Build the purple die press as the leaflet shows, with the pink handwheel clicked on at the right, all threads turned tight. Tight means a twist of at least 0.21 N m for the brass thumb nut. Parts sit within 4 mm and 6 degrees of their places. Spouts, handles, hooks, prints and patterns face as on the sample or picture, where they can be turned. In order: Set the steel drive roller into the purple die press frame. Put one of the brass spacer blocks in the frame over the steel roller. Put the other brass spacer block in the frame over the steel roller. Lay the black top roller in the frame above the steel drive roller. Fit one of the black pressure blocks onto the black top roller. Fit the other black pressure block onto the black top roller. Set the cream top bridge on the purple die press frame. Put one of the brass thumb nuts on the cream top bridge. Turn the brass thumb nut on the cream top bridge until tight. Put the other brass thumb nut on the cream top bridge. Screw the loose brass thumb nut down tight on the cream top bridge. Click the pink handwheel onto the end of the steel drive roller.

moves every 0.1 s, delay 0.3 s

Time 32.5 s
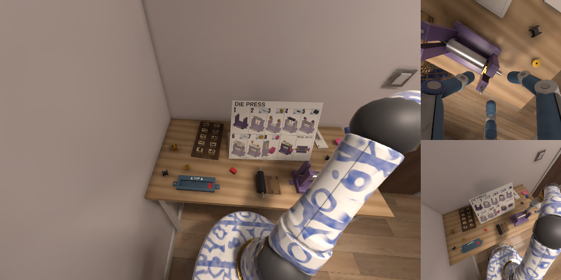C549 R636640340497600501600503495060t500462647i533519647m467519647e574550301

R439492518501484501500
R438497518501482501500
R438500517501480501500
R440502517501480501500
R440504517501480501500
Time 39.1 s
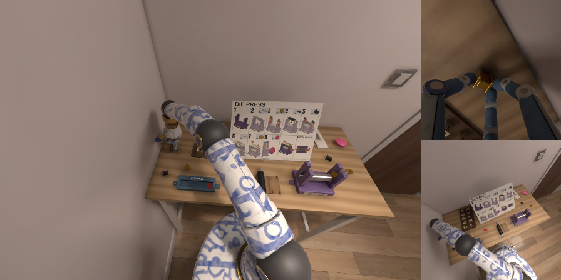C549 R450677395490599504467493594019t500465647i509505647m493504647e501588330

Rt500511497i488493491m514492492
Rt500512497i487493491m514492491
hold
hold
hold
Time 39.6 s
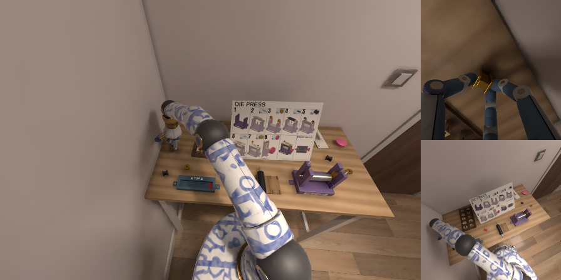C549 R450677395490599504467493594015t500466646i506503646m495503646e501588330

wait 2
R501492498
R504485495
R516482485500499500500
R528483474500497499500
R539483465500495499500
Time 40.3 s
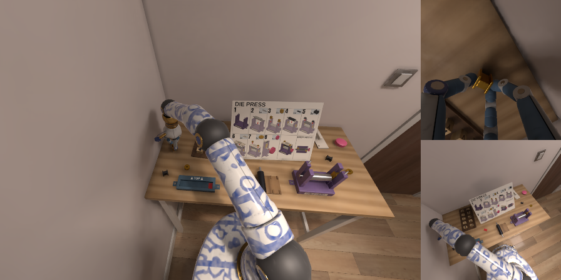C549 R451675395490599504467493594015t500467646i506503646m495503646e501587329

R546483461499493499500
R550483460499490499500
R553483461499487499500
R553484463499485498500
R554484464498485498500
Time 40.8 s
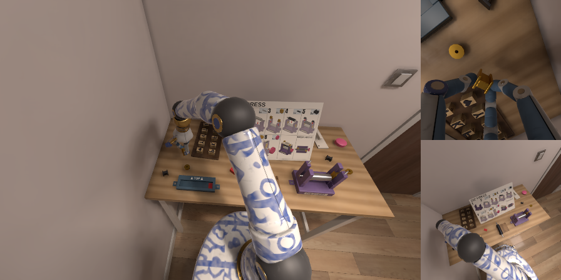C549 R469667379491599504459492591015t500467646i506503646m495503646e513564321

R555484466498485498500
R556484468498485498500
R558484470498484499500
R559484472498484499500
R559484474499485499500
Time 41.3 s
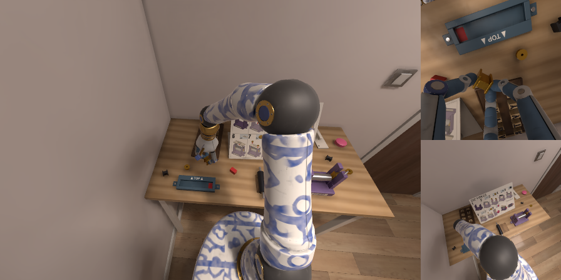C549 R498658360492600502436493577015t500467646i506503646m495503646e531545306

R559484476499485499500
R560484479498485499500
R562485482498485499500
R563485484499485499500
R563484487499485499500
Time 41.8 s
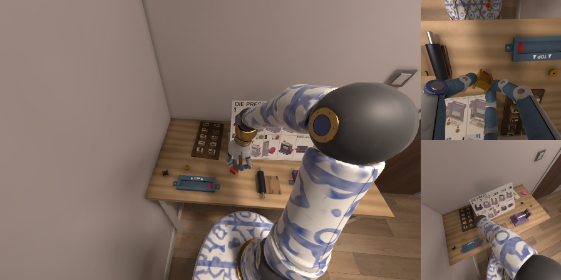C549 R529650346492600499418494556015t500467646i506503646m495503646e544535288

R564484490498485499500
R565486494498485499500
R565487498499485499500
R566488502499485499500
R565491507499486499500
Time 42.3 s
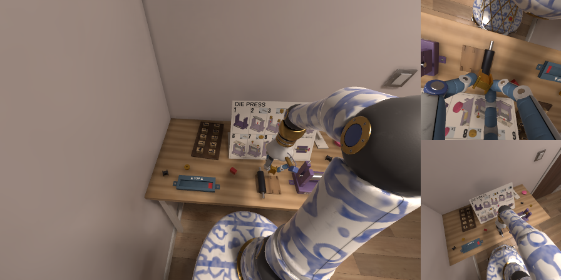C549 R562642339494600495405496532015t500467646i506503646m495503646e548532278

R561495510499488499500
R544501510500492499500
R528506508500496499500
R513506505
R505502502
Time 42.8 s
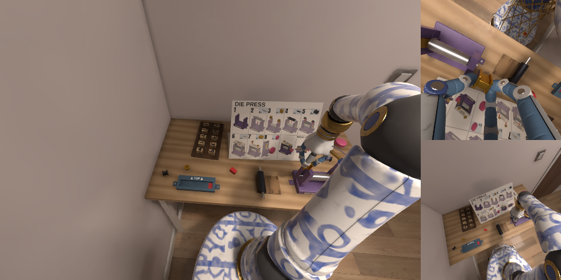C549 R595638341495600492400496509015t500467646i506503646m495503646e559536283

hold
hold
R499505500500500499500
R498510501501500498500
R499515501
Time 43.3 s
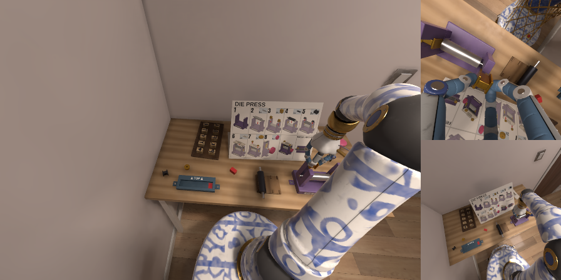C549 R600640343496600492400497507015t500467646i506503646m495503646e564538287

R500518500
R500523500
R500526500
R500524500
R500519500
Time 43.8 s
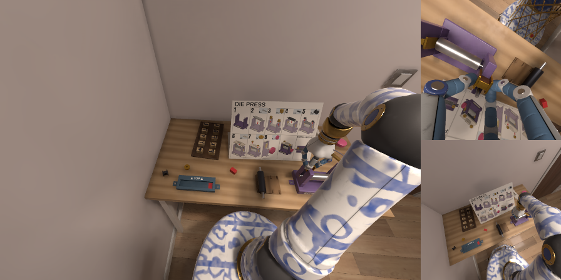C549 R599647343498600493400498507015t500467646i506503646m495503646e565539289

R500513500500500500500
R500508500
hold
hold
R500500500
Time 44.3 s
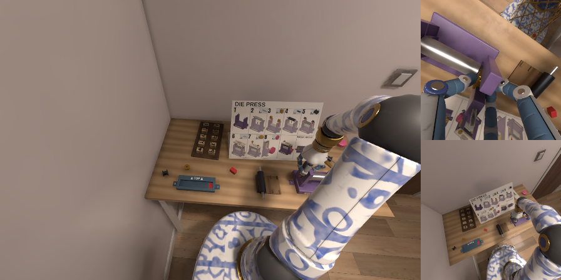C549 R600658343498600493400498507015t500467646i506503646m495503646e569543293

hold
Rt500508498i490495494m510494494
Rt500503499i497498498m504498498
Rt500499500i501500500m499500500
Rt500499500i501501500m499501500
Rt500498500i501501500m498501500
Rt500498500i502501500m498501500
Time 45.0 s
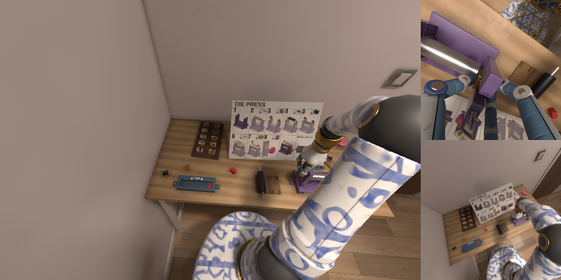C549 R600659343498600493400498507016t500466647i507504646m495503646e569543294

Rt500495500i506503500m493503500
Rt500490500i515509500m483509500
Rt500490500i521512500m478512500
Rt500494500m482510500
Rt500499500i510506500
Rt500503500
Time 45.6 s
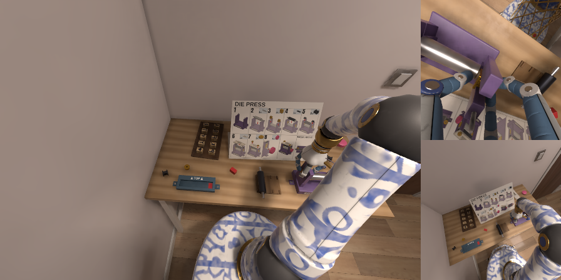C549 R600659343498600493400498507039t500457647i517510646m483510646e569543294

Rt500504500
Rt500505500
Rt500504500
Rt500504500
Rt500504500
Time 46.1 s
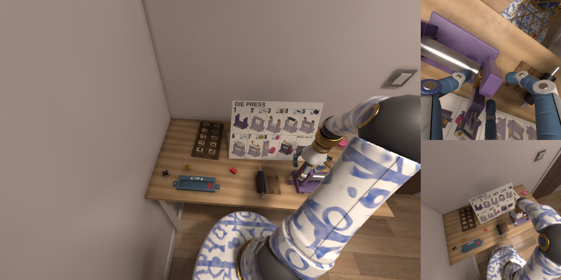C549 R600659343498600493400498507061t500456647i531518647m469517646e569543294

Rt500504500
Rt500503500
hold
hold
R500490500
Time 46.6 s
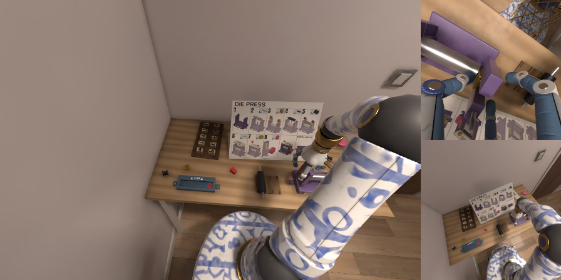C549 R600659343498600493400498507056t500463647i531518647m469518646e569543294

R500479500t500497500i503502500m498502500
R500471499t500492500i507504500m493505500
R499467500t500492500i507504500m493505500
R492466500
R482470499500500500500
R467486498501500500500t500499500
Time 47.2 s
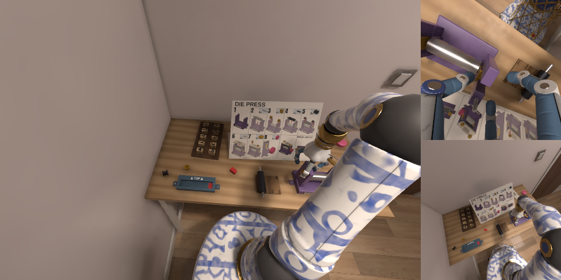C549 R600651343498600493400498507062t500461647i534519647m466519646e567541291

R456503498501500500500
R452516498502500500500
R453523498502500500500
R454528498502500499500
R457530498502500499500
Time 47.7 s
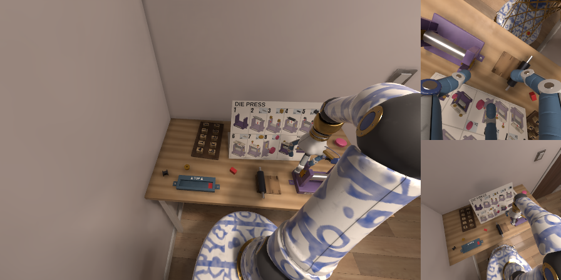C549 R586641342498600495400499507073t500455647i538522647m462523646e557535283

R460532498502500500500
R464533498502500500500
R475529498502500500500
R486522499
R494511500
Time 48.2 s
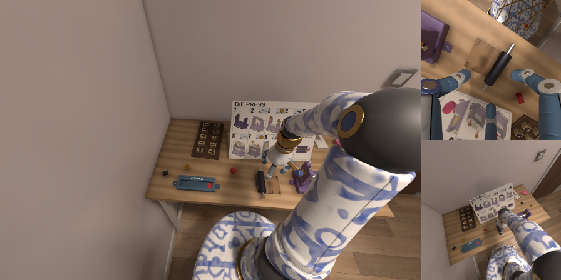C549 R563656341500600498400500507073t500455647i538522647m462523646e552535286

hold
R500500499
hold
R501501500
R501508500
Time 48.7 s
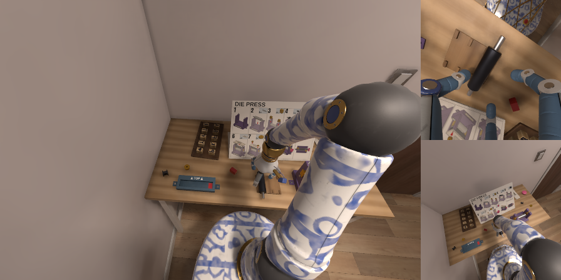C549 R555666341500600500400500507073t500455647i538522647m462523646e552537292

R501516500
R500524500
R499527500
R500522500
R500515500
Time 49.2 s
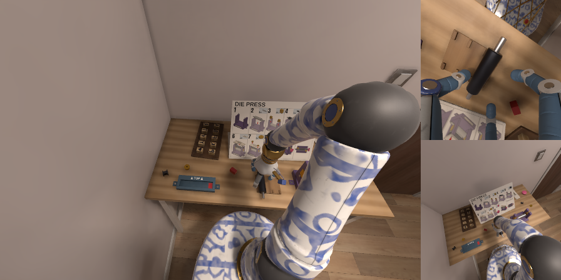C549 R555669341500600500400500507073t500455647i538522647m462523646e553539295

R500507500
hold
R500500500
hold
Rt500503500i498499500m502498500
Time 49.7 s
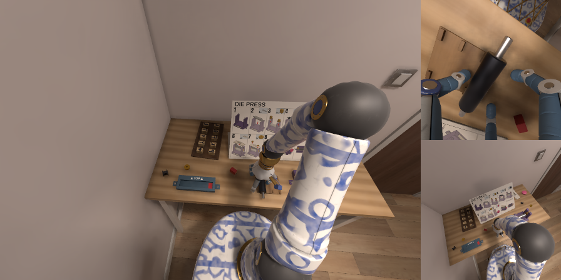C549 R555679341500600500400500507073t500455647i538522647m462523646e555544304

Rt500505500i496498500m504497500
Rt500505500
Rt500505500i496498500m504498500
Rt500500499i496497500m504498500
Rt500499500i496497500m504498500
Ri496497500m504498500
Ri495498500m504498500
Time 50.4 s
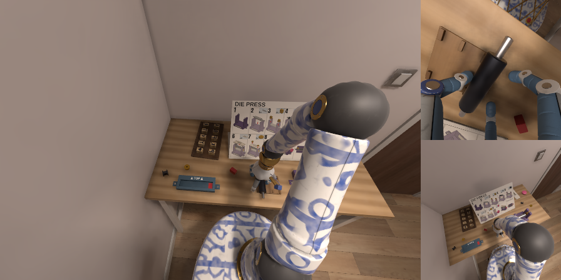C549 R555679341500600500400500507064t500460647i535520647m465520646e555544304

Ri495498500m504498500
Ri495498500m504498500
Ri496497500m504498500
Ri496497500m503498500
Ri496497500m503498500
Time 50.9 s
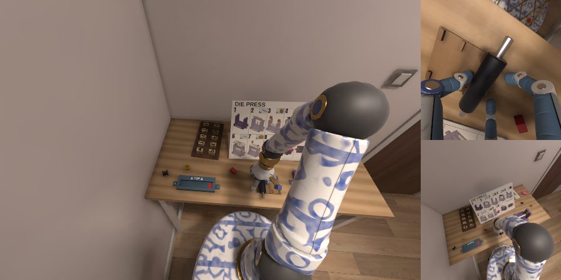C549 R555679341500600500400500507055t500459647i528516647m471517646e555544304

Ri496498500m503498500
Ri495498500m503498501
Ri495498500m503498501
Ri496497500m504497500
Ri496497500m505497500
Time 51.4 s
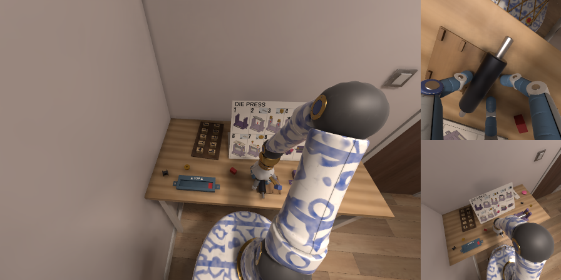C549 R555679341500600500400500507047t500459647i522512647m476514646e555544304

Ri496497500m505497500
Ri495497500m505497500
Ri495497500m505497500
Ri495497500m505497500
Ri495497500m505497500
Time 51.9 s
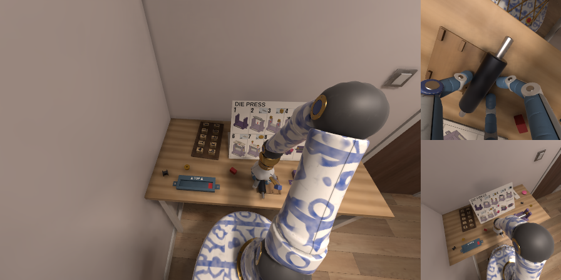C549 R555679341500600500400500507037t500459647i516509647m482510647e555544304

Ri495497500m505497500
Ri495497500m506497500
Ri495497499m506497499
Rm506497499
Rt500513497i484491489m514491490
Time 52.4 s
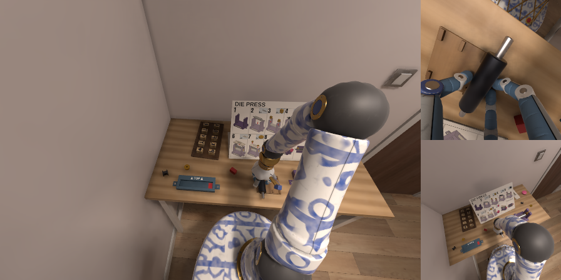C549 R555679341500600500400500507027t500459647i509505647m489506647e555544304

Rt500526492i472484476m527484477
Rt500535486i464479463m534480464
Rt500533486i465480464m533481466
Rt500533486i465480464m534481466
hold
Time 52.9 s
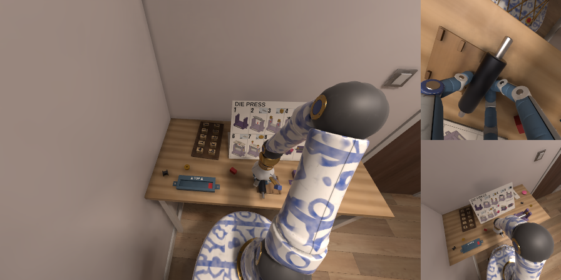C549 R555679341500600500400500507018t500461647i505503646m495503646e555544304

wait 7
R500497500
hold
hold
hold
R500488499
R501477499500501500500
R503463499500504500500
R507450501500509500500
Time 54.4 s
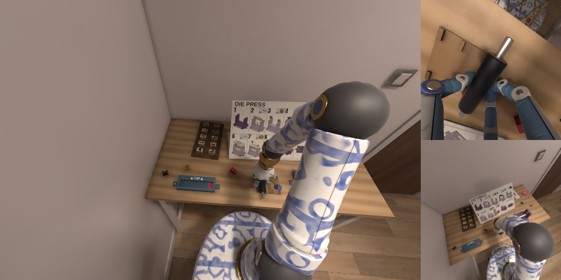C549 R555679341500600500400500507016t500462646i505503646m495503645e555544304

R515444501500518500500
R524445502500527500500
R535450503500532500500
R543456503500534500500
R550464503499534500500
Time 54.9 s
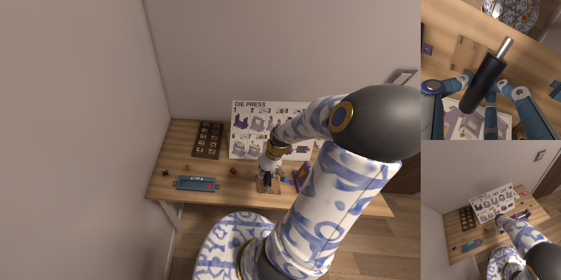C549 R559659341499600500402499521016t500462646i505503646m495503645e552535287

R554471504499534500500
R558478505499534499500
R559485504499534499500
R559492504500534499500
R558498504500533499500
